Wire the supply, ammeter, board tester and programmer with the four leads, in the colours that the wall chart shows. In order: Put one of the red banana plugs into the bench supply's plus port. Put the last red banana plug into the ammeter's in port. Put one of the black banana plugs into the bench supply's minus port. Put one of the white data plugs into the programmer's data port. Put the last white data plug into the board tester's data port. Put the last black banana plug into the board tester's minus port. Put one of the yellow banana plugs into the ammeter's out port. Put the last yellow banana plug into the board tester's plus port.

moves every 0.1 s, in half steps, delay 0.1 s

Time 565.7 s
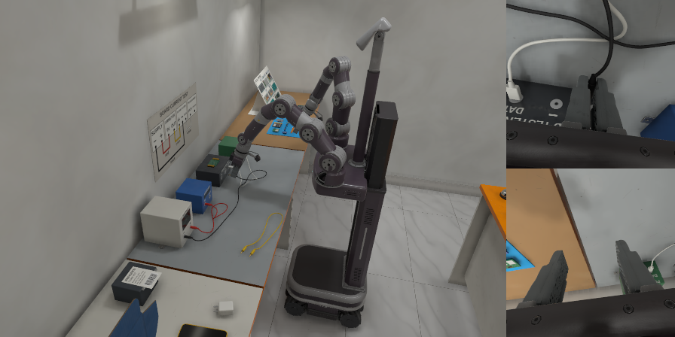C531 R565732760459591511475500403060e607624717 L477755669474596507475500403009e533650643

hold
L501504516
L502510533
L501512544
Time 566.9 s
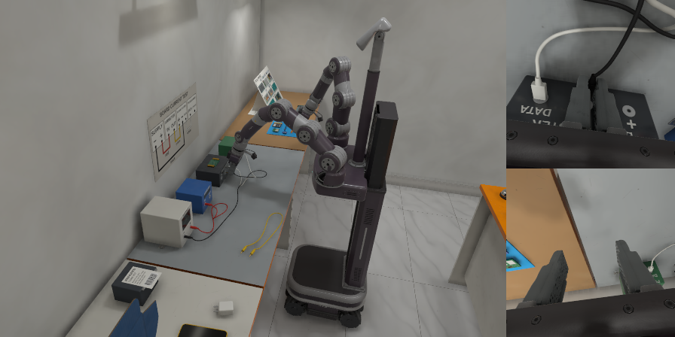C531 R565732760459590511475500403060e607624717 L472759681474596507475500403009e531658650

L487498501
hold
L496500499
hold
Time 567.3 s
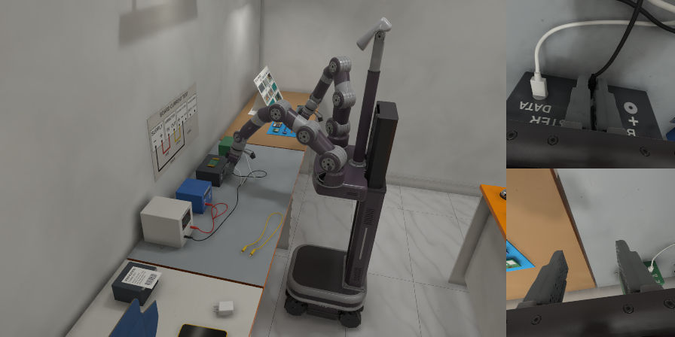C531 R565732760459590511475500403060e607624717 L471759681474596507475500403009e530659650

hold
L493500500
L484500501
L483500503
L481500503
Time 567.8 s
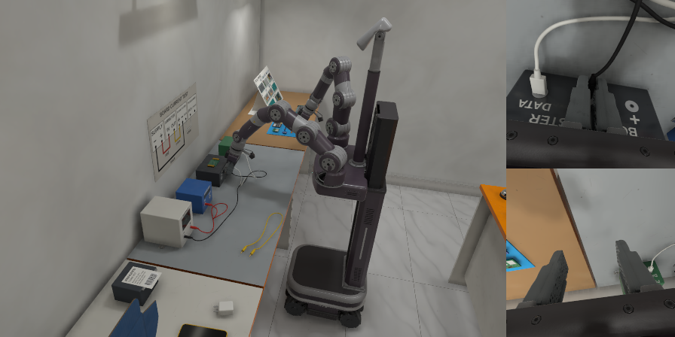C531 R565732760459590511475500403060e607624717 L470759682474596507475500403009e529660650

L476500503500500503500
L476500503
L476500503
R496500499
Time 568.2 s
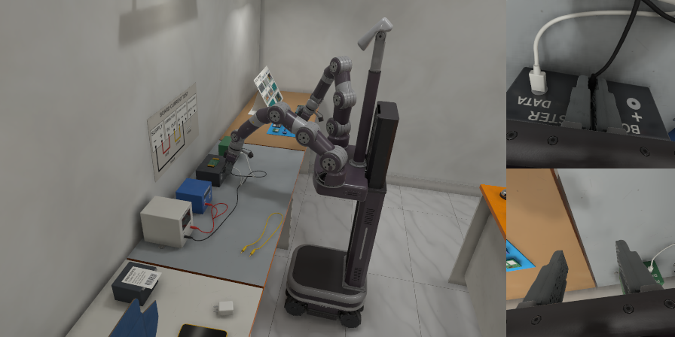C531 R566732760459590511475500403060e607624717 L468759682476597506475500403009e528662650

hold
hold
L487500501
L498500499
L504500498
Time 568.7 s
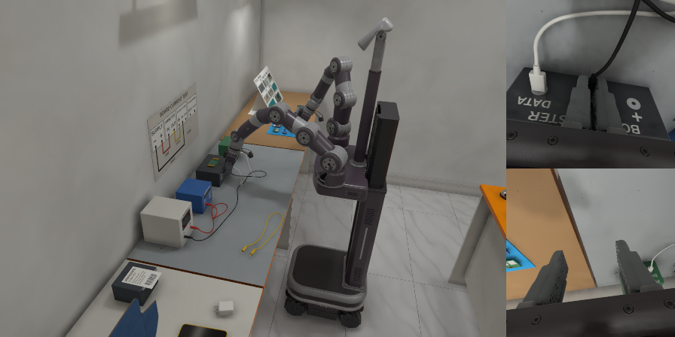C531 R565732761459590511475500403060e607624717 L468759682475597507475500403009e529661650

L505498496
L505498496
hold
hold
L505496496500500500516
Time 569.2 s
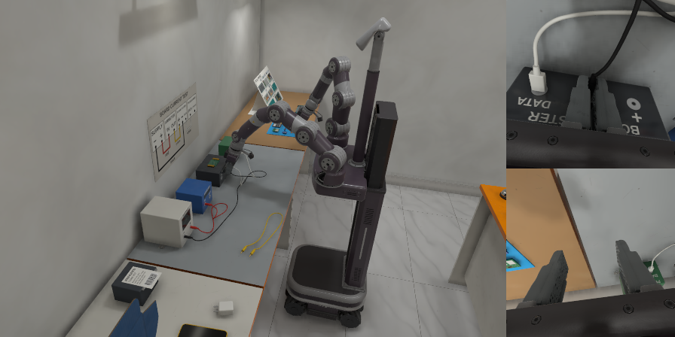C531 R565732761459591511475500403060e607624717 L468759682473596507475500403009e529660650

hold
L505494496
L504492498
L511478498
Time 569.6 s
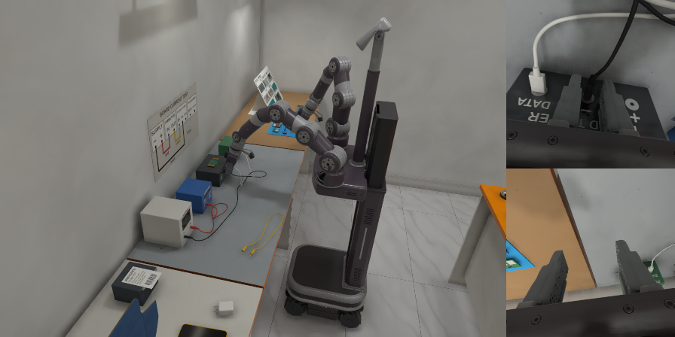C531 R565732760459590511475500403060e607624717 L469758682473596507475500403025e530659650

L520464489500498500500
L527458461500492500500
L531460431500484500500
L524476410500476500500e514454459
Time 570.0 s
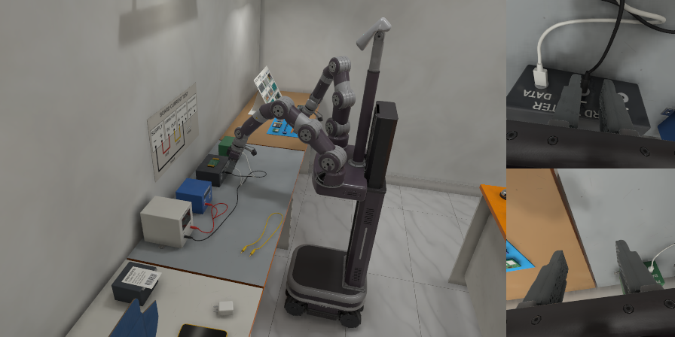C531 R565732761459591511475500403060e607624717 L474751676473596506479500402025e535649645

Re501502498 L517494395498470499500e504464456
L515502391498470499500
L517504388498470499500
L518500391500468500500
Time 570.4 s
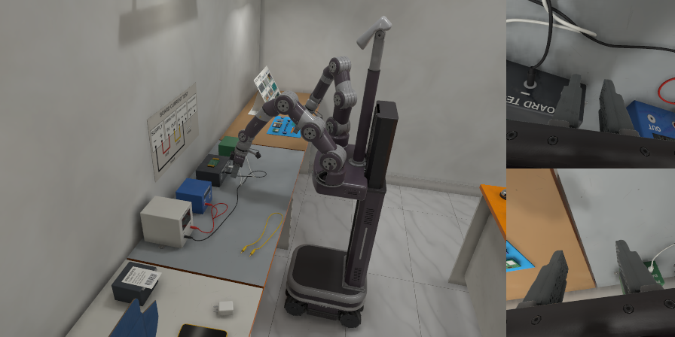C531 R565732761459591511475500403060e607625717 L477750653472596500500500400025e536643634

L518500391500468500500
L516500389498470499500
L518502391498470499500
L518502391498468499500
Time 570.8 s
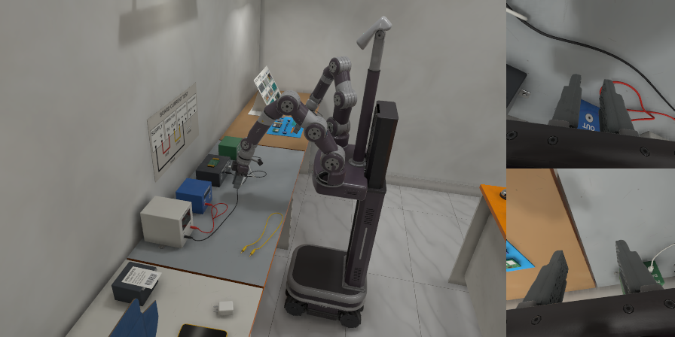C531 R565732760459591511475500403060e607625717 L481750627473596494526501403025e537640623

L516502389497468500500
L519502389497468500500
L519500389500468500500
L518500391500470500500
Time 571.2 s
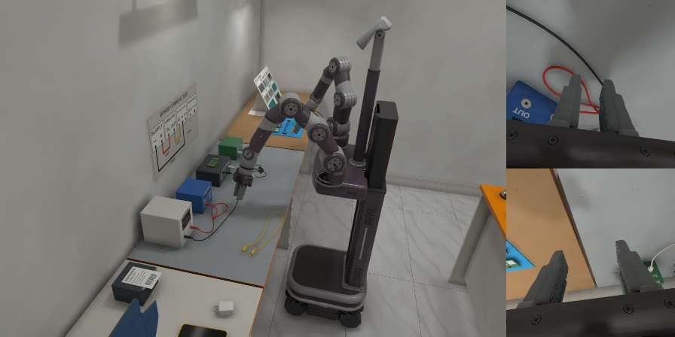C531 R565732760459591511475500403060e607625717 L484751606475596488545501411025e538639612

L518500391498470499500
L518502391498468499500
L518502391497468500500
L518500391497470500500
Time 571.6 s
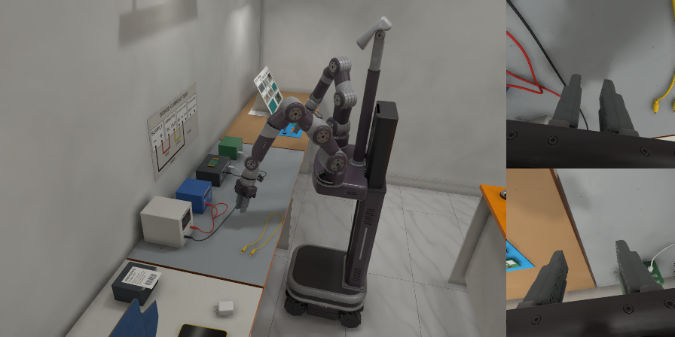C531 R565732760459590511475500403060e607625717 L488751579479596482567501426025e538640600

L518500391497470500500
L519500392498470499500
L518502393498470499500
L516510407497474500500
